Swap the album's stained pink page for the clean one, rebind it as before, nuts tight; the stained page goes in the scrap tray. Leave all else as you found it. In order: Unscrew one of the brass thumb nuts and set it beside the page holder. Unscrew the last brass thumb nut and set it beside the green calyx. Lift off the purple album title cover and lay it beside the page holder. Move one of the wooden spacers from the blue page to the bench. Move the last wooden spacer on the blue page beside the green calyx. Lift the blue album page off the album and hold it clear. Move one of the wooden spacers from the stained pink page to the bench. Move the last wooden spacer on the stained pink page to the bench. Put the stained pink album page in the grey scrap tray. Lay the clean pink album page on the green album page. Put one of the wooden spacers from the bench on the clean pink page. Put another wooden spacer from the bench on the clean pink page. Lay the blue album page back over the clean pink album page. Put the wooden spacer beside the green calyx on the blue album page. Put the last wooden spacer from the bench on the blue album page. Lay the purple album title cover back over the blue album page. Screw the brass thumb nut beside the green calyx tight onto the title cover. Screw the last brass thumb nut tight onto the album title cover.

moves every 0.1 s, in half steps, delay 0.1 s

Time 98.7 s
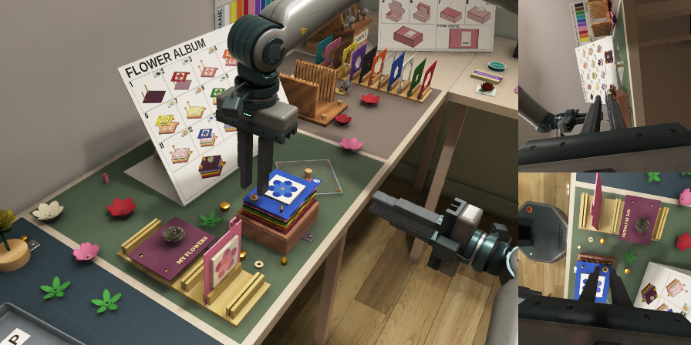C536 R498627413500600500416500555024e567531454 L553633414423500563500600500016e570656298

hold
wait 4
R501506498
R501512498
R502522497
R500524496
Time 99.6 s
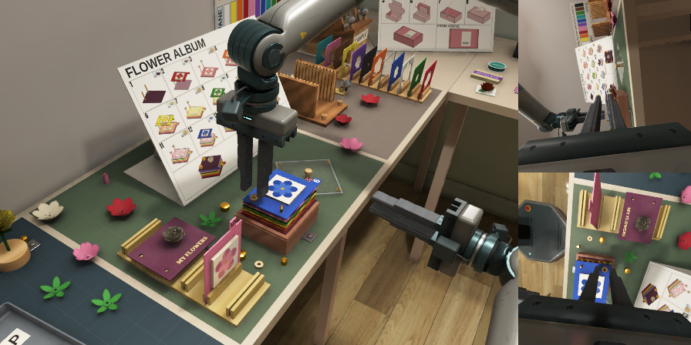C536 R498629413500600500416500555024e567532454 L553633414423500563500600500016e570656298

R500522496
R501516498
R501510498
R501504498500500500488
R501500498
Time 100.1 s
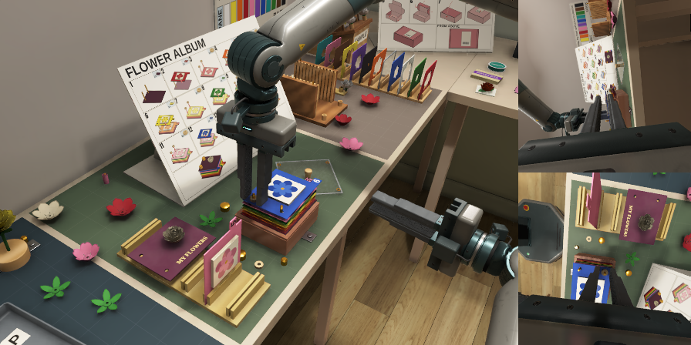C536 R498633413500600500416500555019e566535454 L553633414423500563500600500016e570656298

hold
hold
R501490498
R501480498
R501470498
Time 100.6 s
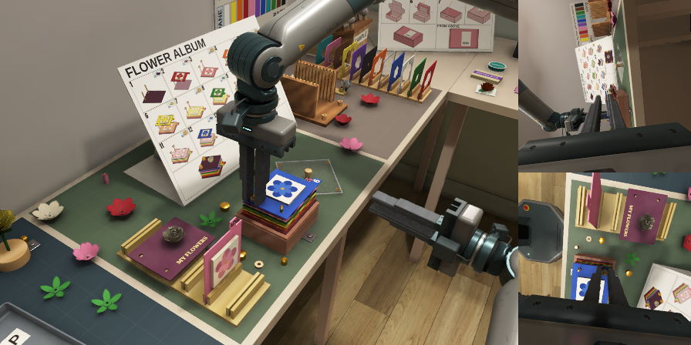C536 R498632413500600500416500555015e566534454 L553634414423500563500600500016e570656298

R501464498
R501462498
R498462496
R482466492
R462474483
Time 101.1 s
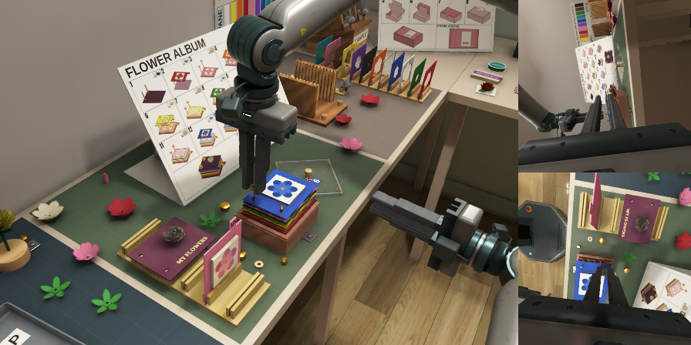C536 R498626413500600500416500555015e567531454 L553633414423500563500600500016e570656298

R440498475
R432528470
R448564477
R471590486e467558469
R491606495
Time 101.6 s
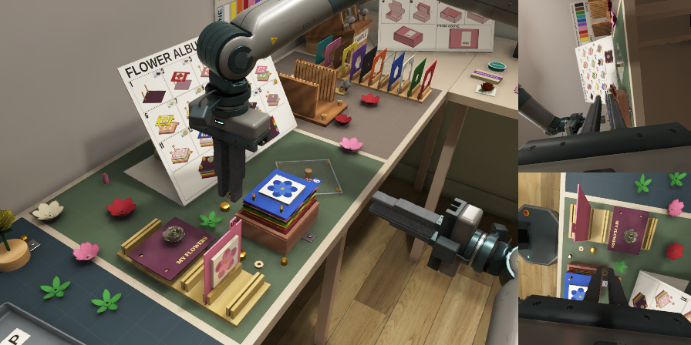C536 R487632409501600500416501555015e558538445 L553633414422500563500600500016e570656298

R498608499
R503596499
R503576499
R501552498
R501534498
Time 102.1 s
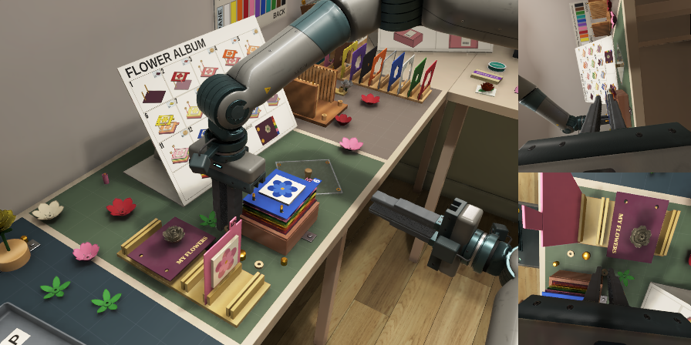C536 R486651409500600500416500555015e556549444 L553633414423500563500600500016e570656298

hold
R501506498500500500509
hold
hold
hold
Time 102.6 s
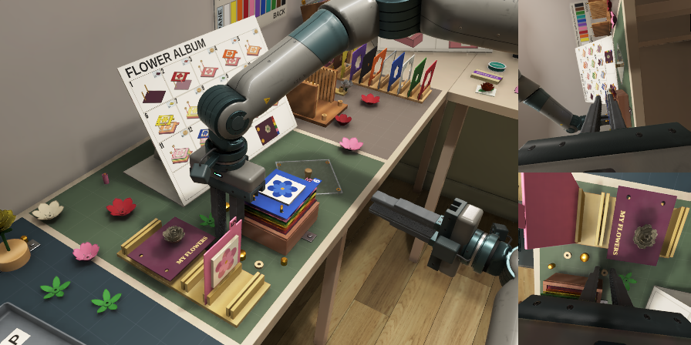C536 R486653409500600500416500555024e556550443 L553633414423500563500600500016e570656298

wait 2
L494498503
L482498511
L463498525
L445498535500498500500
L430498545
L423498550500498500500e451486541
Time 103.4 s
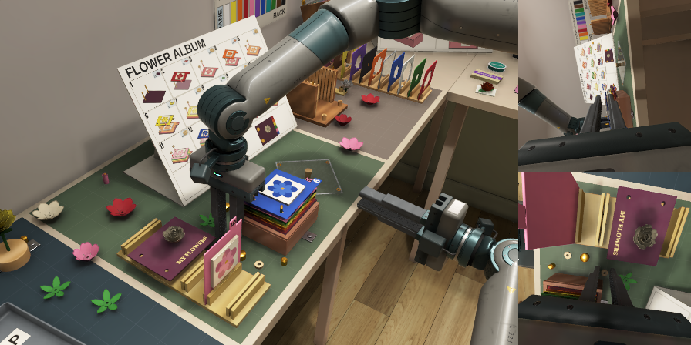C536 R486653409500600500416500555024e556550443 L545633419422500563500600500016e566655301

L429500547
L438498540
L453498530
L465498521500500500500
L474498517
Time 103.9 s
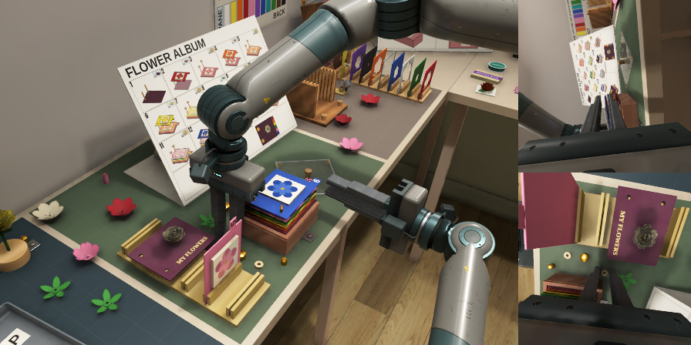C536 R486653409500600500416500555024e556550443 L533634427422500562500600500016e560653307

L478498515
L480498511
L483500509
L490498506
hold
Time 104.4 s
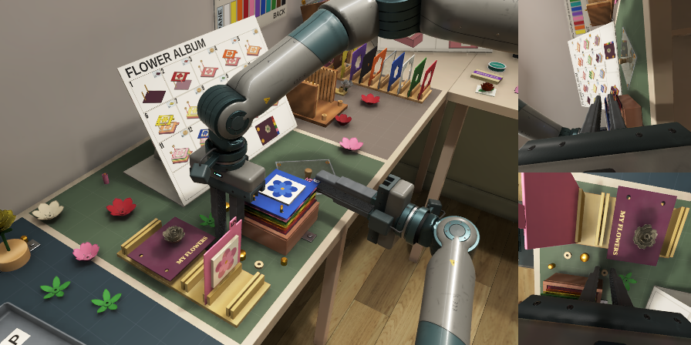C536 R486653409500600500416500555024e556550443 L529634430422500562500600500016e557652309

hold
L501498498500500500495
hold
L501498498500500500497
hold
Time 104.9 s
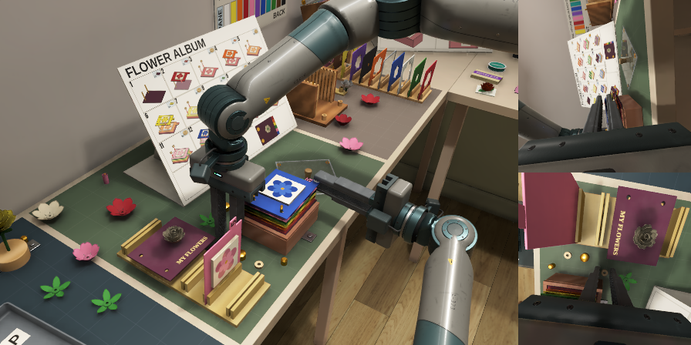C536 R486653409500600500416500555024e556550443 L528634430422500562500600500005e557652309

L501498498500500500497
hold
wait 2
Le480494507
L501498498500500500505e454486515
Le432476523
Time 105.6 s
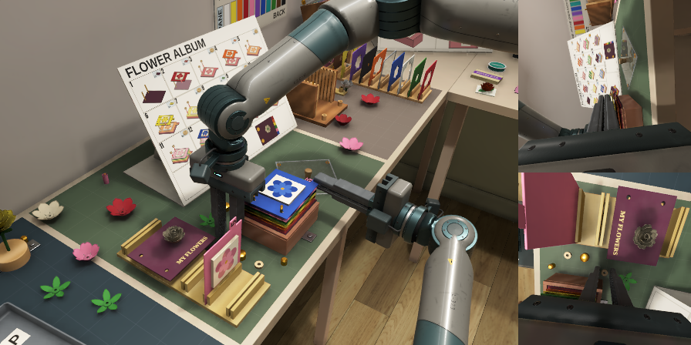C536 R486653409500600500416500555024e556550443 L528634430422500562500600500001e556652309

Le421470529
Le419464532
Le422462536
Le425458538
L501494498e439462534
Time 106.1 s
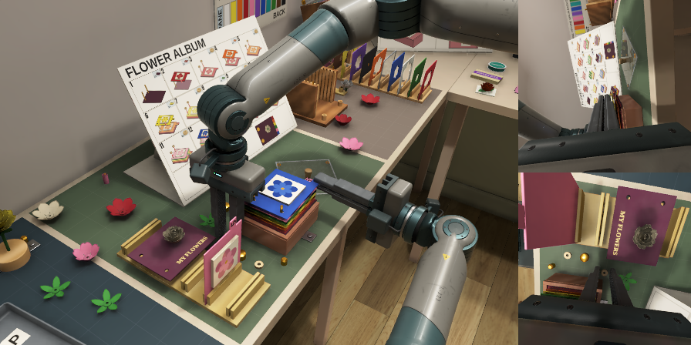C536 R486653409500600500416500555024e556550443 L528634430422500562500600500002e539645316

L501488498500500500500e460472526
L501480498
L501474498
L501468498
L501466498
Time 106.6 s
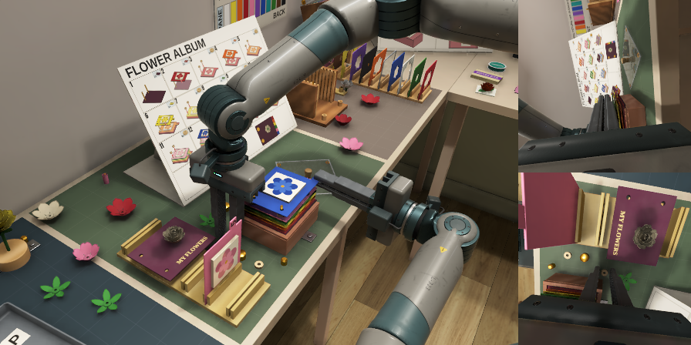C536 R486653409500600500416500555024e556550443 L528631430422500562500600500002e534641319

L502466501
L502466501
R501492498 L509464496
R501480498 L522458490
R501458498 L545458482e516500516
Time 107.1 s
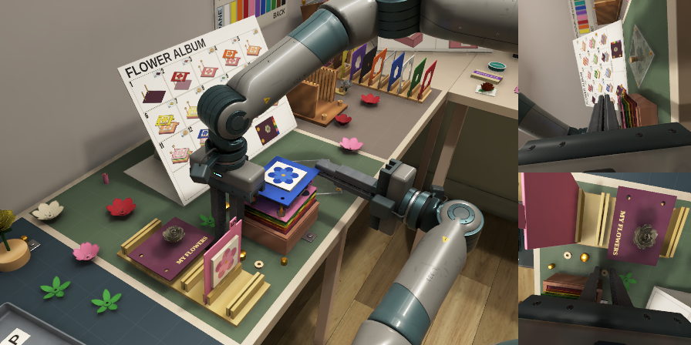C536 R486653409500600500416500555024e556550443 L529625430422500562500600500002e533640321

R503430499 L570464474e532508516
R503408499 L591474467e547514515
R503392499 L602480462e559518513
R508390498 L603484460e564518513
R521392496 L600484463e565516512
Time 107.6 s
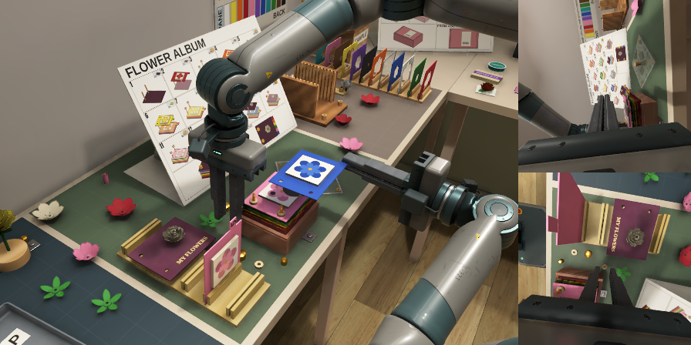C536 R486640409500600500416500555024e557542445 L542619425422500562500600500002e540642324

R549414491 L586486466e554512515
R584446486 L566488473e534502517
R609478482 L542492483e516498516
R618498480 Le505494512
R599510483 L509498496
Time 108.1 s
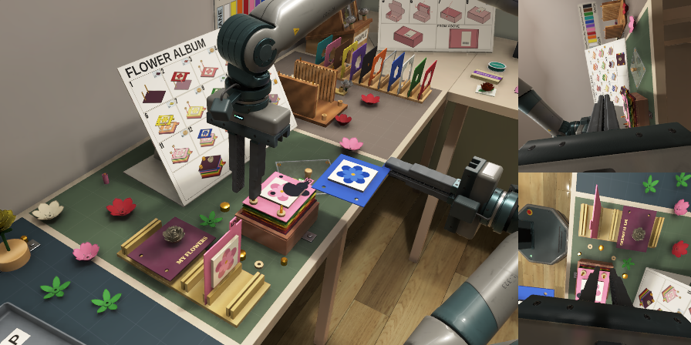C536 R497624407500600500416500555024e565529451 L558616419422500562500600500002e550644327

R567520488
R534522492
L499498497
R505508496
hold
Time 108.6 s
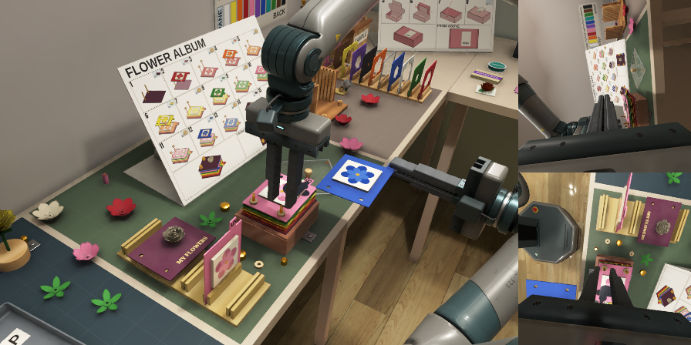C536 R510628405500600500416500555024e570528456 L559616419422500562500600500002e550644327

hold
hold
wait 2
R499506497
R499516497
R499528497
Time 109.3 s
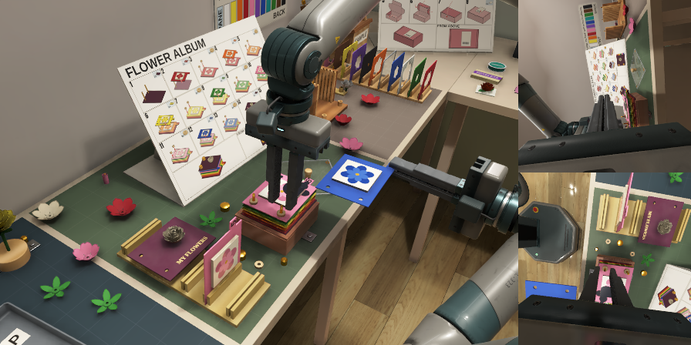C536 R510629405500600500416500555024e570528456 L559616419422500562500600500002e550644327

R501532498
R501530498
R501522498
R501512498
R501504498499498502488
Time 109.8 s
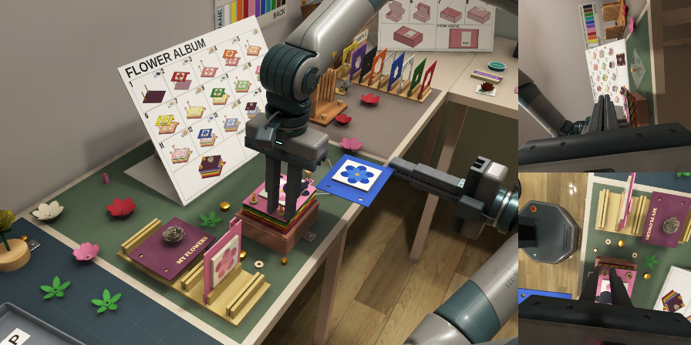C536 R510635405500600500416500555024e568532456 L559616419422500562500600500002e550644327

hold
hold
R501500498500500500500
hold
hold
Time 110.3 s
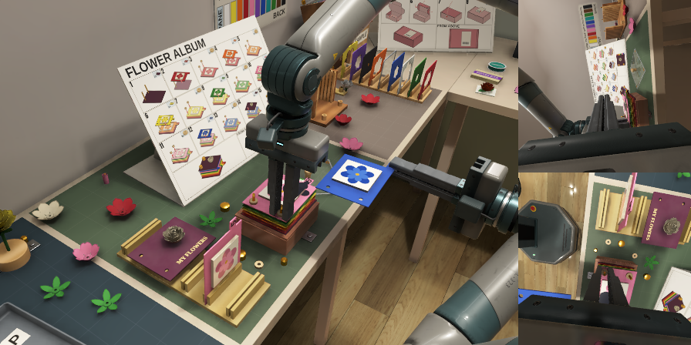C536 R510635405500600500416500554015e569533457 L559616419422500562500600500002e550644327

hold
R502492497
R502484497
R501474498
R499468497
R499466497e504476498
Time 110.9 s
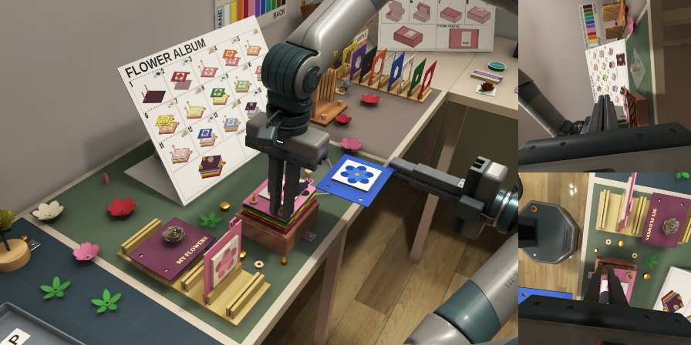C536 R510633405500600500416500554015e569532457 L559616419422500562500600500002e550644327

R501466498
R501466498
R498466496
R477466496
R451472493
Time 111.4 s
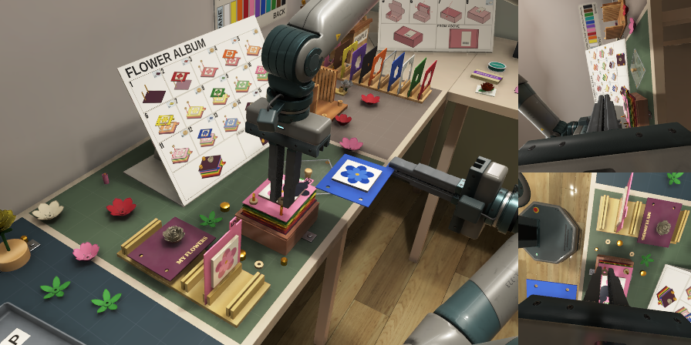C536 R510626405500600500416500554015e570526456 L559616419422500562500600500002e550644327

R422492488
R408516487
R426554488
R457584491502500501500
R486608497
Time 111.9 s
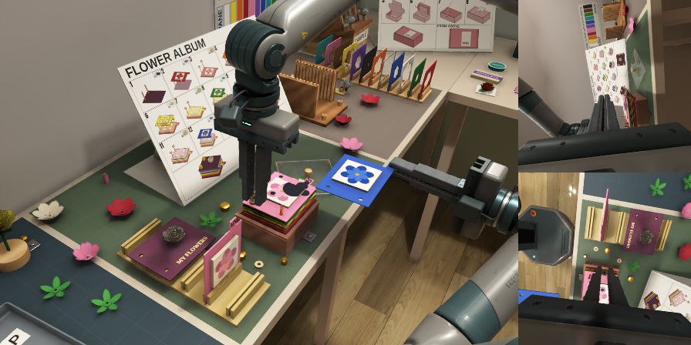C536 R497627404501600499416501554015e562531449 L559616419422500562500600500002e550644327

R498614499
R501604498e484564488
R501586498
R501560498
R501536498
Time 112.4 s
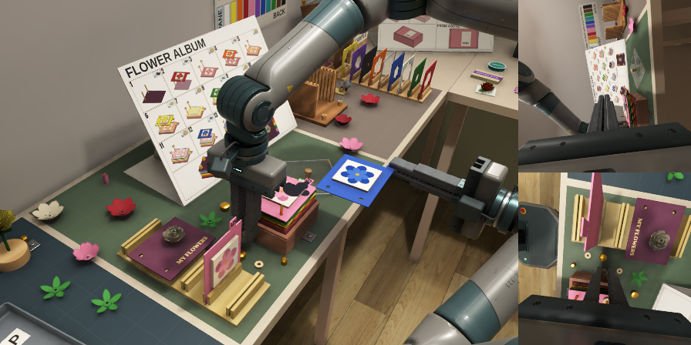C536 R495648403500600500416500554015e558544446 L559616419422500562500600500002e550644327

R501518498
R501506498500500500509
hold
hold
hold
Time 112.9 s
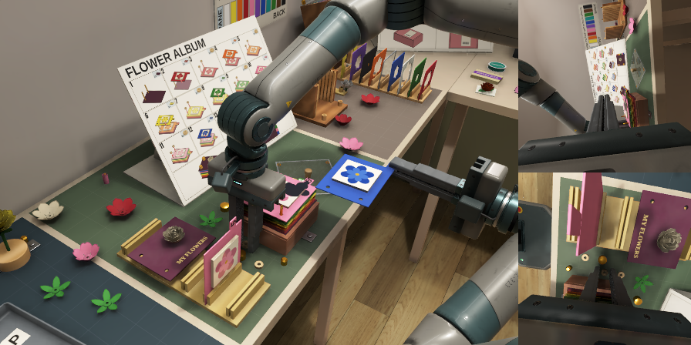C536 R495653403500600500416500554024e558547446 L559616419422500562500600500002e550644327

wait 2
R501488498
R501474498
R501446498
R502424497
R501404498
R503394499
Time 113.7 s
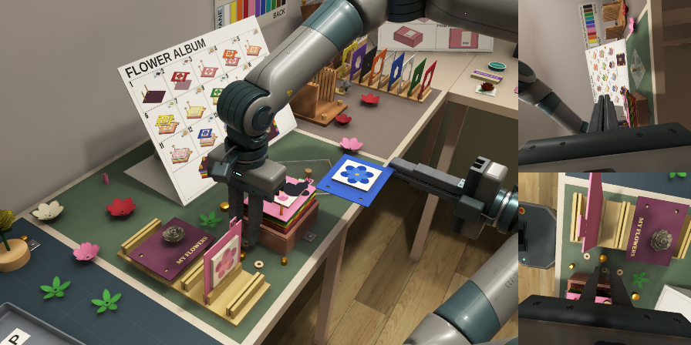C536 R495646403500600500416500554024e558543447 L559616419422500562500600500002e550644327

R504390505
R507398516500500500500
R515428538e532454525
R522466559e538480538
R521498556e529500533
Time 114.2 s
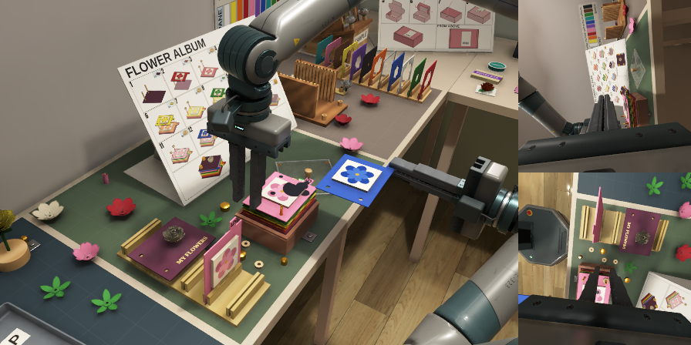C536 R495626406500600500416500554024e563531450 L559616419422500562500600500002e550644327

R514518536e516512521
R507518516e503512506
Re499510502
hold
hold
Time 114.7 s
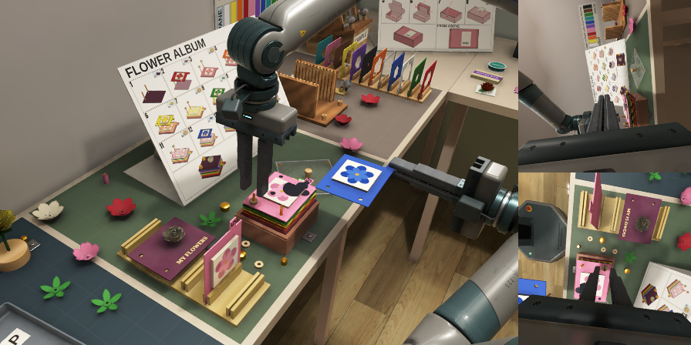C536 R498628413500600500416500554024e567531454 L559616419422500562500600500002e550644327

hold
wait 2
R499508497
R499518497
R499528497
R499532497
